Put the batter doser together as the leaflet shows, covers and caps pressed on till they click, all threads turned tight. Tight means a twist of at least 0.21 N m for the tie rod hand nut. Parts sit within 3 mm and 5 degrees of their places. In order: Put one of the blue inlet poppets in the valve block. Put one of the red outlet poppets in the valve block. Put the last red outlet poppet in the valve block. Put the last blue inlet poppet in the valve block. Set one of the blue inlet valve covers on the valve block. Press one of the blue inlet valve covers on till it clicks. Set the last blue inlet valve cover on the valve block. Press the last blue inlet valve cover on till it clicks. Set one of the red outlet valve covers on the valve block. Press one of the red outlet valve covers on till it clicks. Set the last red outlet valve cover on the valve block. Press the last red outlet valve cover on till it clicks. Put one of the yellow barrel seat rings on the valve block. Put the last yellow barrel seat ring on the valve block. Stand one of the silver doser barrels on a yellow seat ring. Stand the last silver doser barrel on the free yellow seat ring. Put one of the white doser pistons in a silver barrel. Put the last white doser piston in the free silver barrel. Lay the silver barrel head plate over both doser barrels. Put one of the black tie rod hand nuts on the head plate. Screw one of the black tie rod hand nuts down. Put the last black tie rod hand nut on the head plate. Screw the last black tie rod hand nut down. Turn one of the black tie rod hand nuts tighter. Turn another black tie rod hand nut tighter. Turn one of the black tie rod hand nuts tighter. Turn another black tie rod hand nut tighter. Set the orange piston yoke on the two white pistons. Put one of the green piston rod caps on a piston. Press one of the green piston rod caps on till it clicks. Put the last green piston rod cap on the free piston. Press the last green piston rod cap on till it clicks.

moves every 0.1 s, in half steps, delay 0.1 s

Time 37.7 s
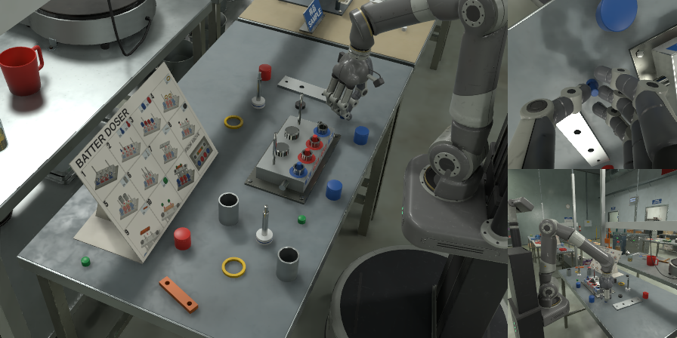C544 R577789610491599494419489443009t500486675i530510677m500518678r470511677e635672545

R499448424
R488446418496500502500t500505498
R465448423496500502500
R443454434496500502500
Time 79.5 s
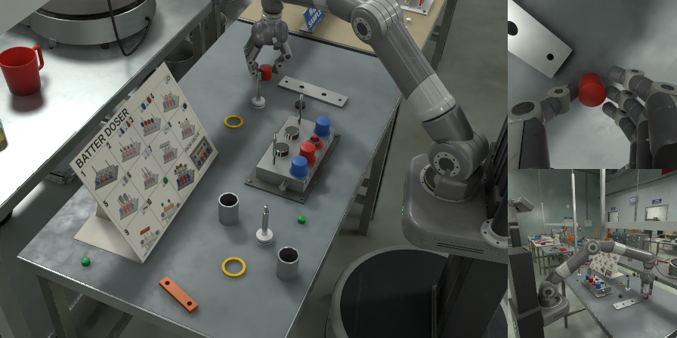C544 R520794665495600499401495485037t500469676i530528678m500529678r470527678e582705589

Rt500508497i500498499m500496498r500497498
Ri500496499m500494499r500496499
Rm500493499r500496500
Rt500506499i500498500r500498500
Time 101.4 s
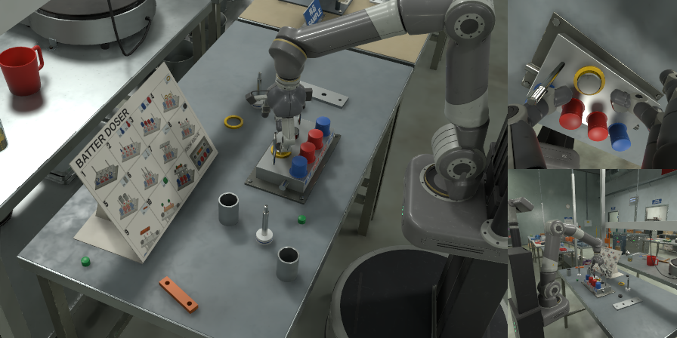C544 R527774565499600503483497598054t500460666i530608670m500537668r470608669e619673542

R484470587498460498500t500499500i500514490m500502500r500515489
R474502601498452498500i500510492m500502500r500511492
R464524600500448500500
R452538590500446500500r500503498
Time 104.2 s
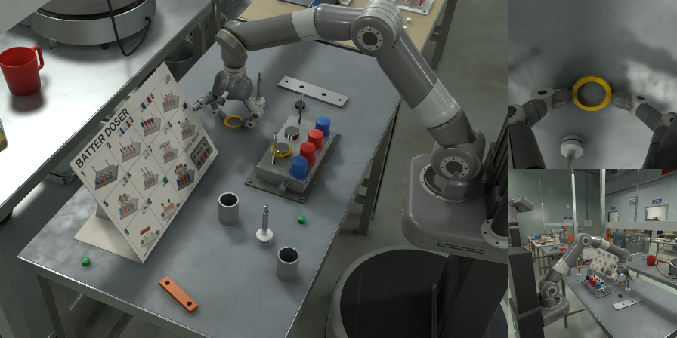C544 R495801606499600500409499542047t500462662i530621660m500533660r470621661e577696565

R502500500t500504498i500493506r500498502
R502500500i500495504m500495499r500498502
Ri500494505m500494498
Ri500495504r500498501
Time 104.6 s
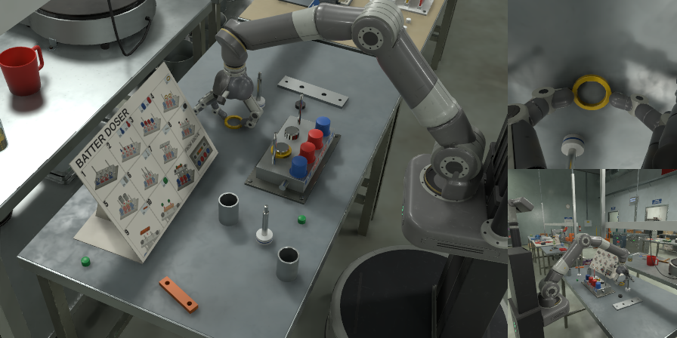C544 R495801606500600500409499542046t500463660i530616664m500533660r470618663e578696565

R498498500t500503498i500495504m500493498r500498501
Rt500504498m500492498r500497502
R500498500t500505498r500493505
Rt500506497i500498501m500491497r500492505
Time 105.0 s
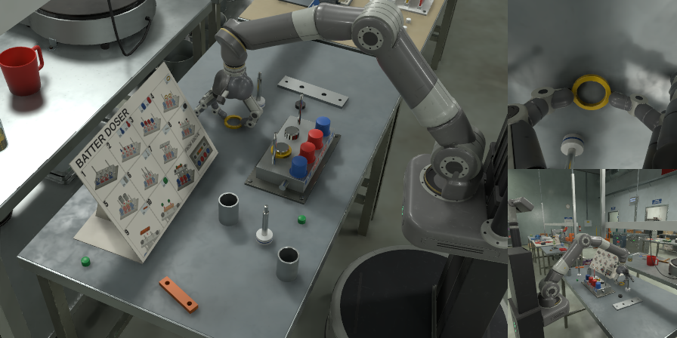C544 R495801606499600500409499542046t500463660i530611668m500532660r470613666e578696565

R500496500i500498501m500490496r500492505
R500494500t500507497i500497502m500489496r500492505
R500490500i500494503m500488496r500492505
R500486500t500508497i500494504r500492505
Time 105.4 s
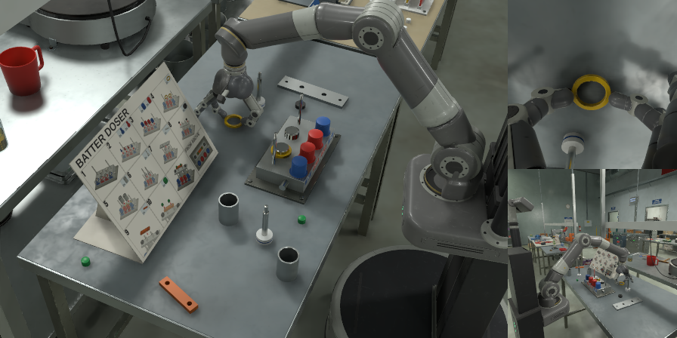C544 R495799606499600500409499543046t500463660i530608670m500532660r470605671e578695564

R500482500i500494503m500487495r500493504
Ri500494503
R500496500
Ri500495502r500498501
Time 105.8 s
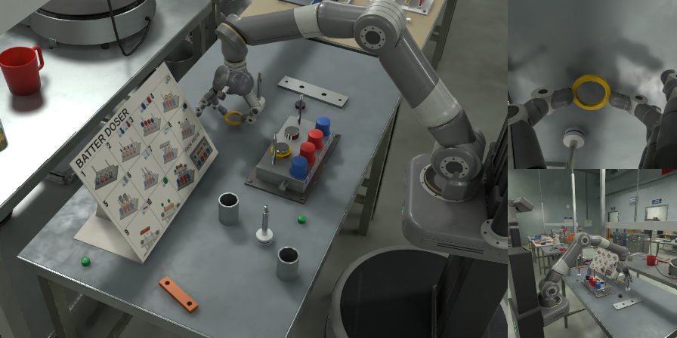C544 R495797606499600500409499542046t500463660i530600674m500532660r470598675e579695564

Ri500495502r500498501
R502498500t500510496m500485494
R504484498500498500500t500512495m500482492
R508464496500494500500r500499500
R523444485500486500500m500481492
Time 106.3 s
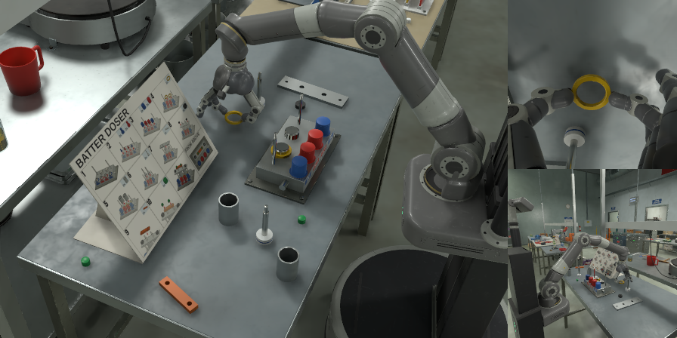C544 R496795606499600500409499541046t500463660i530596676m500532660r470597676e580693563

R539430474500480500500r500499500
R551422466500472500500
R558420461500466498500
R562420457500462498500
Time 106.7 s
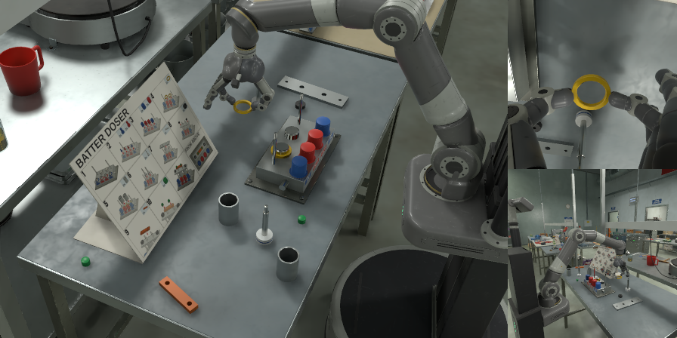C544 R505779600499600501403499524046t500463660i530595676m500532660r470596676e594683558

R562420457500458498500
R564424455498456496500
R568432453498456496500
R572454451500458498500
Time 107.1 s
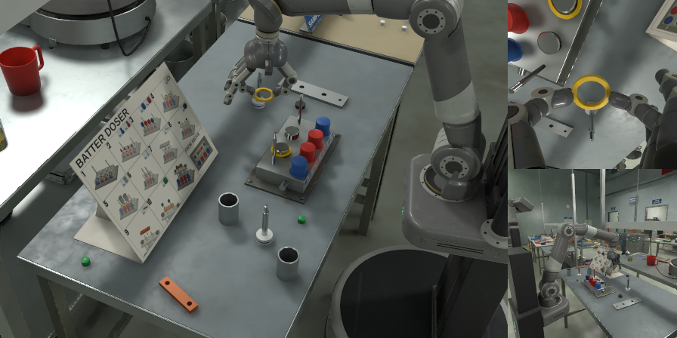C544 R519762590499600500400499492046t500463660i530595676m500532660r470595676e611676551

R572484451500460498500
R556534459500464496500
R539576472500466496500
R523592483498470498500
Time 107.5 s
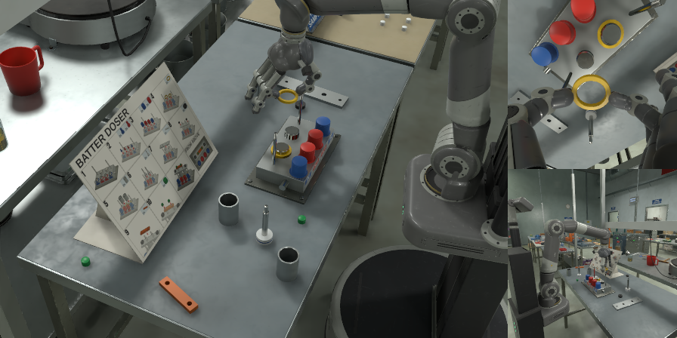C544 R533763581500600501407500463046t500463660i530595676m500532660r470596676e623673545

R514586491498474500500
R506568498500482500500
R500546498500490500500
R500522498
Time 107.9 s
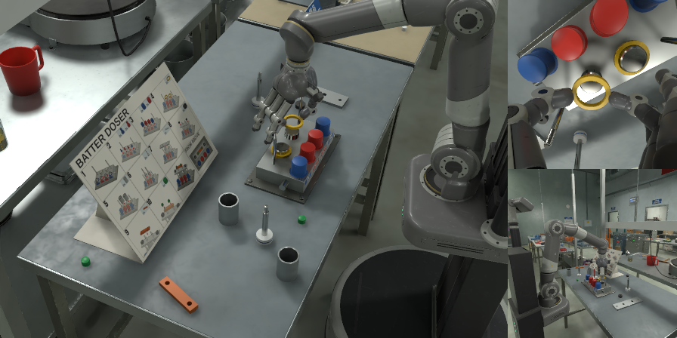C544 R535781579500600500415500447046t500463660i530595676m500532660r470596676e620673546

hold
hold
hold
R500502500
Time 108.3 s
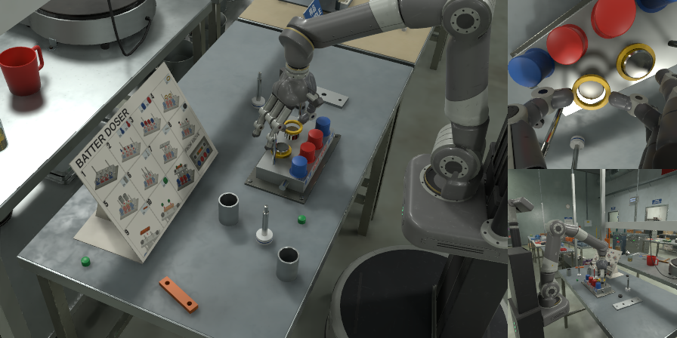C544 R535782579500600500415500447046t500463660i530595676m500532660r470596676e620673546

R500506500500500498500
R500508500
R500510500
R502510500
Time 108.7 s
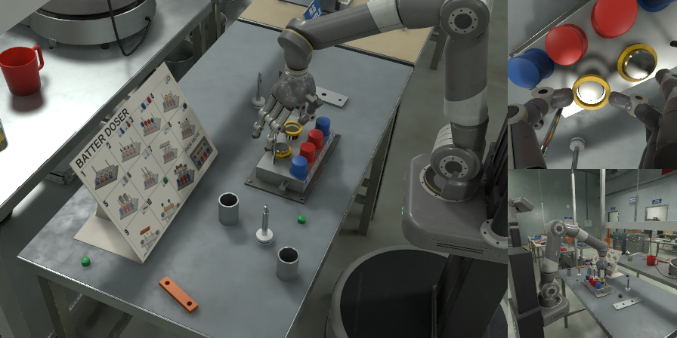C544 R535784579501600500415501447046t500463660i530595676m500532660r470596676e619674547

R500510502
R500512500
R500514500
R500512500
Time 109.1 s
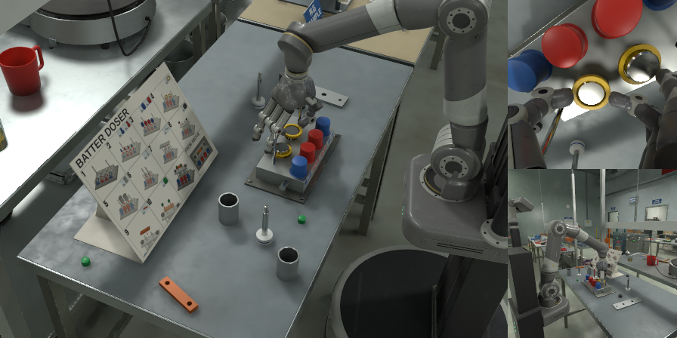C544 R535787579501600500415500447046t500463660i530596675m500532660r470595676e617674547

R500510500
hold
R502506500
hold
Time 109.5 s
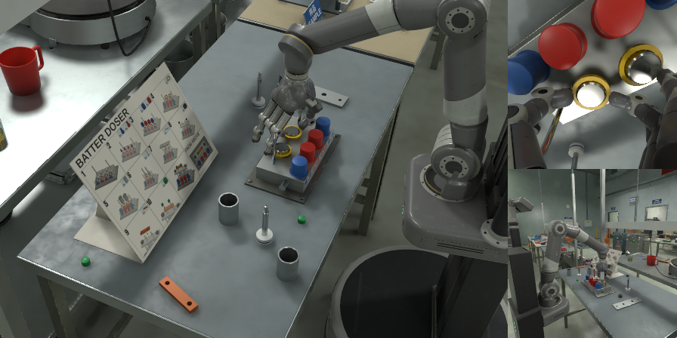C544 R535787579500600499416499447046t500463660i530597675m500532660r470596676e617674548

hold
R500502500t500509496m500486494r500499500
Rt500503499i500499500m500495498
R500500500t500499501i500500501m500501500r500501500
R500498500t500498503i500500501m500502500r500501500
R500496500t500496506i500499500m500504502
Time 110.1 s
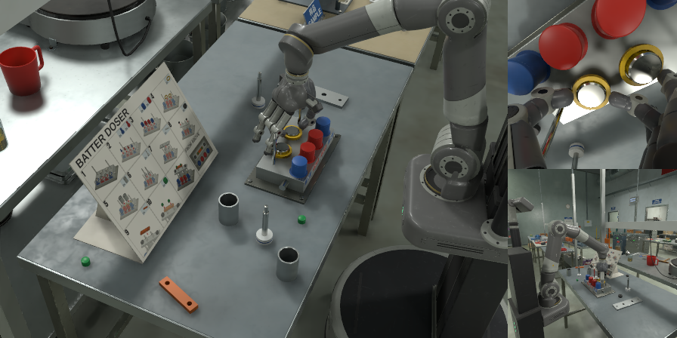C544 R535787579500600499415500447046t500463660i530598675m500532660r470596676e618674548

R500492498t500496507i500500499m500505504
R500482500t500497504i500507496m500506507r500514492
R500470500t500499501i500522487r500518489
R500452500r500523485
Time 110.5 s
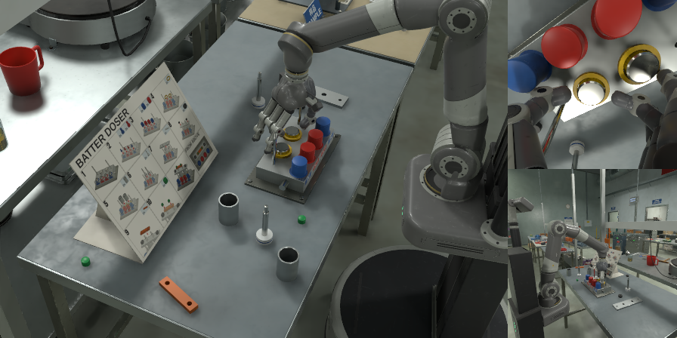C544 R535784579501600500415500447057t500458667i530600673m500538666r470601673e619673547

R500436500i500516489r500517488
R502430500i500510492r500512491
R500432500i500507494
R498446502r500503497
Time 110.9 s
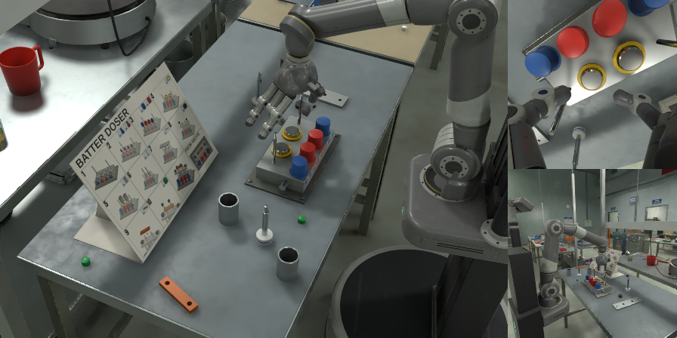C544 R536770579500600500416500447058t500458667i530621660m500540668r470622659e624673545

R500464500t500500499
R500484500r500501499
hold
hold
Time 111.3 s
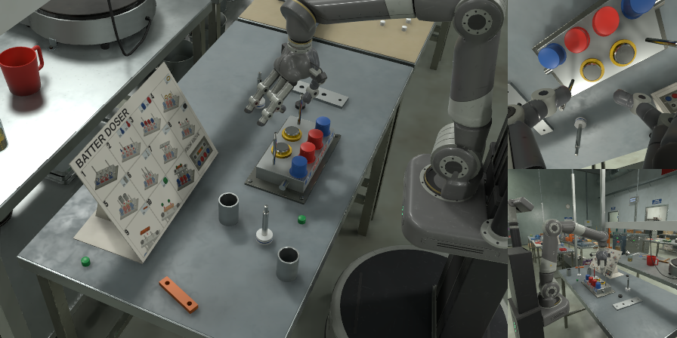C544 R536763579501600500415500447058t500458666i530624657m500540668r470624657e625672544

R500500500
hold
Rt500497502i500499501m500502502r500499502
Rt500486509i500491507m500509506r500491508
Rt500467513i500479515m500532512r500479515
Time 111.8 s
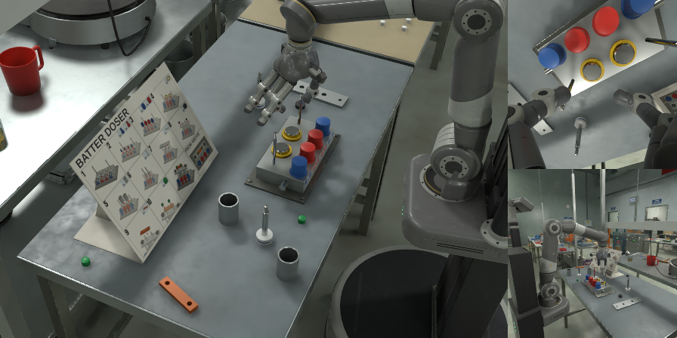C544 R535763579501600500415501447071t500452670i530620661m500545672r470621661e625672544

Rt500459510i500471518m500542509r500472518
Rt500465504i500474514m500539504r500475514
Ri500484508r500483508
Rt500491499m500510499
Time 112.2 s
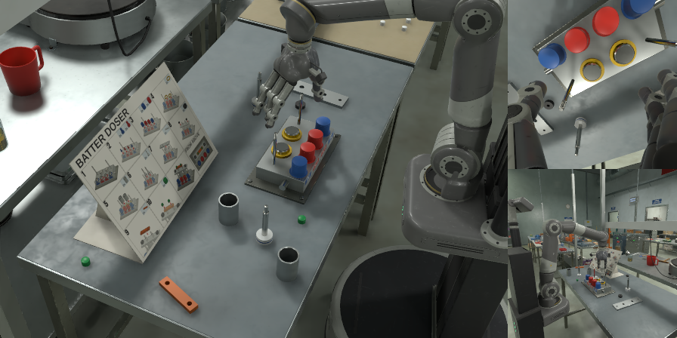C544 R535763579501600500415501447151t500414678i530593677m500588679r470594677e625672544

Rt500493498
Ri500499501
R498492498t500505499i500490501m500491500r500491501
R496478494500502500500t500511499i500487500m500488499r500487500
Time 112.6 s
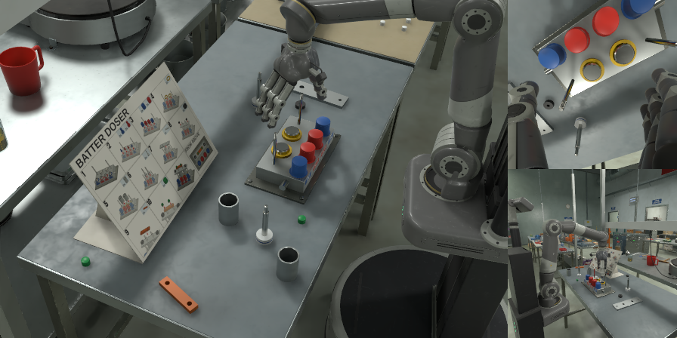C544 R535763579501600500415501447153t500409676i530589678m500589679r470589678e625672544

R487466479500504500500m500489500r500488500
R474460457500506502500t500509499i500490499m500490499r500490499
R461464438500508502500t500507500i500489500m500488500r500489500
R453474424498512500500t500507500i500488500m500489500r500489500
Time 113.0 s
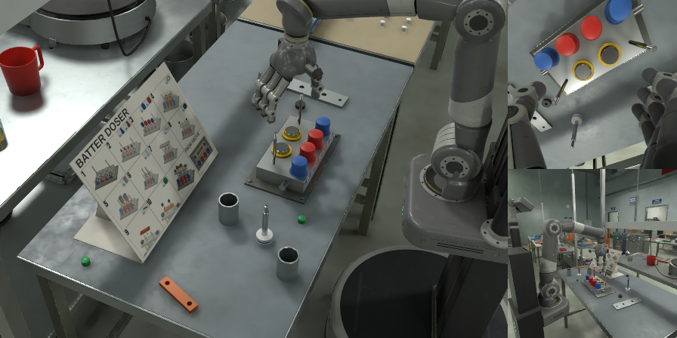C544 R530755570500600500413500451128t500422676i530574678m500573678r470573678e624672543

R446486416498512500500t500507500i500488500m500488500r500488500
R444494414500514502500t500507500i500488500m500488500r500488500
R446498412500516502500t500507500i500488500m500488500r500488500
R446502412498514502500t500508500i500488500m500488500r500488500
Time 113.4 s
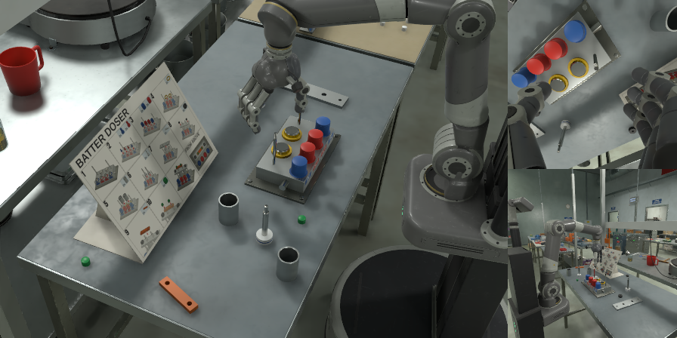C544 R516753548500600500407499462104t500430676i530557678m500557678r470557678e616674543

R446508414498514504500t500509500i500488500m500488500r500488500
R446512414498516504500t500510500i500488500m500488500r500488500
R446518416498516502500t500511500i500495500m500495500r500495500
R448526418500514502500t500511500i500495500m500495500r500495500
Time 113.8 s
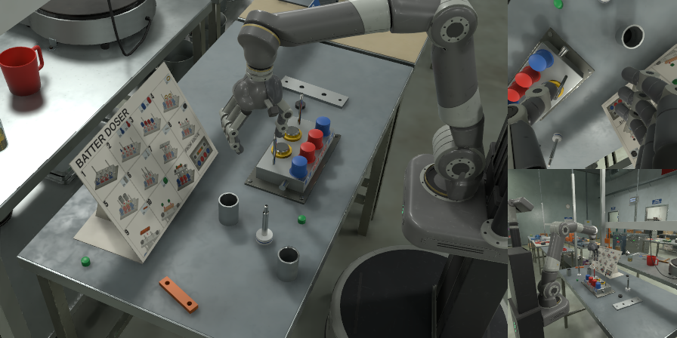C544 R504756529498600499404498474083t500441676i530546678m500546678r470546678e605677541

R450538422500514504500t500511500i500496500m500496500r500496500
R455552426498512504500t500510500
R463566442498510502500t500500499i500499500m500499500r500499500
R474574461498508502500t500504500i500496500m500496500r500497500
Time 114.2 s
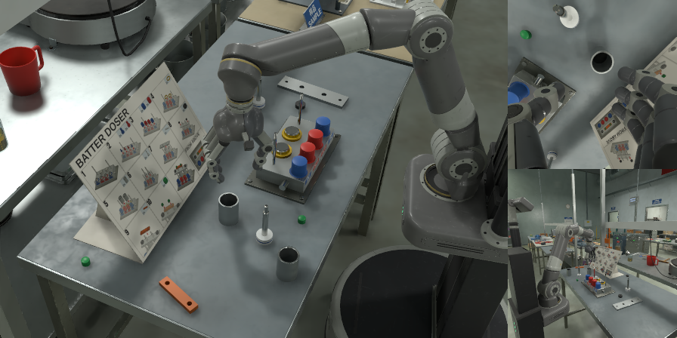C544 R496767515498600500402498482071t500449676i530543678m500543678r470543678e593682538

R485566479498506504500i500499500m500499500r500499500
R496550492500504504500t500505500
R500530500500502502500t500505500i500501500r500501500
Ri500499500m500499500r500499500
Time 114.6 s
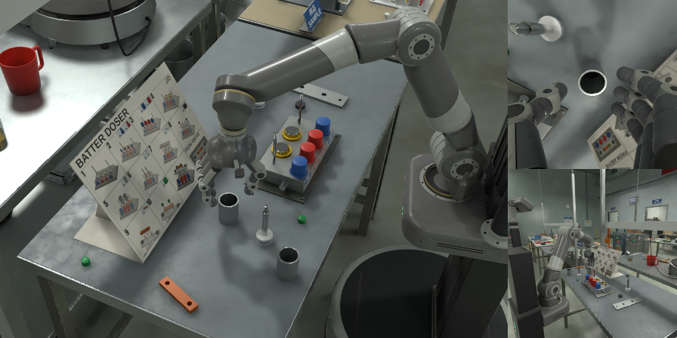C544 R494778512496600500401496486067t500452676i530542678m500542678r470542678e589684536

R500502502t500509498i500495499m500495499r500495499
Rt500502500i500501500m500501500r500501500
Rr500501500
R500508500
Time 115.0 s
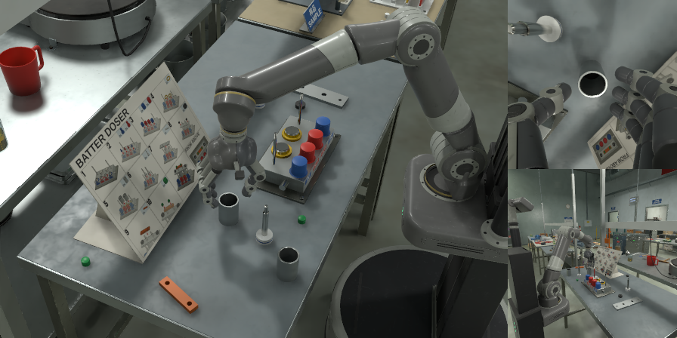C544 R494778512496600499401496486062t500456676i530541678m500541678r470541678e589684537

R500522500
R500532500r500501500
R500532500
R502526500
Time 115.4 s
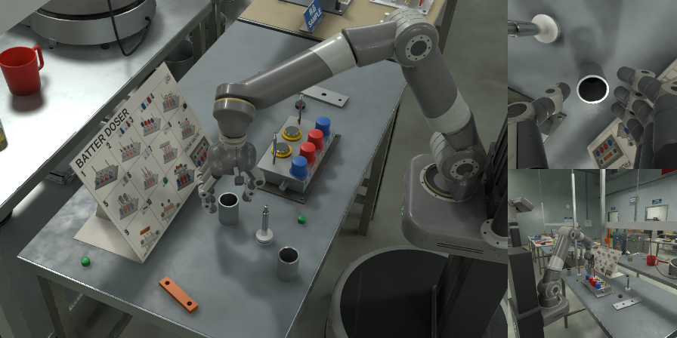C544 R494784512496600499401496486064t500455676i530543678m500543678r470542678e587685537

R500520500
R500514500
hold
hold
